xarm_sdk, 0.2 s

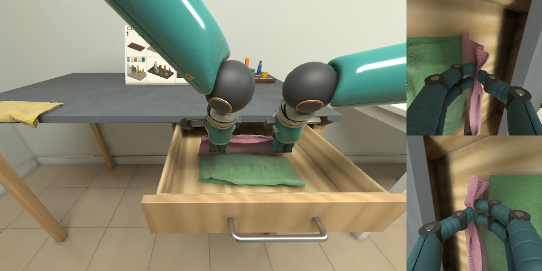R 579 -209 812, 59 -21 -78, -80 0 -60, 0, tips 0 -5 142, 12 7 144, -12 7 144. L 572 -34 815, 62 1 -79, 79 0 62, 1, tips 0 12 146, 12 -6 148, -12 -7 147. Base. Head 0 32. Camera 198 0 1060, 85 0 -52, 0 -100 0
right.set_servo_cartesian([579.4, -209.2, 812.2, -142.6, -9.9, -97.3])
right.set_gripper_position(0)
right.move_thumb(0.0, -5.0, 142.0)
right.move_index(11.5, 7.4, 144.1)
right.move_middle(-11.5, 7.2, 144.3)
left.set_servo_cartesian([572.5, -34.4, 814.8, 142.0, -0.4, 90.2])
left.set_gripper_position(7)
left.move_thumb(0.0, 11.6, 146.1)
left.move_index(11.5, -6.4, 148.4)
left.move_middle(-11.5, -6.7, 147.3)
base.move(0.0, 0.0, 0.0)
head.move(0.1, 31.6)

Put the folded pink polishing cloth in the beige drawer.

right.set_servo_cartesian([557.9, -209.3, 799.9, -145.6, -10.8, -96.8])
right.move_thumb(0.0, 10.4, 133.4)
right.move_index(11.5, -5.2, 138.3)
right.move_middle(-11.5, -5.5, 138.4)
left.set_servo_cartesian([551.0, -33.4, 802.5, 145.0, -0.4, 90.7])
left.set_gripper_position(0)
left.move_thumb(0.0, -15.4, 131.1)
left.move_index(11.5, 17.0, 136.0)
left.move_middle(-11.5, 14.0, 136.1)
base.move(0.0, 0.2, 0.0)
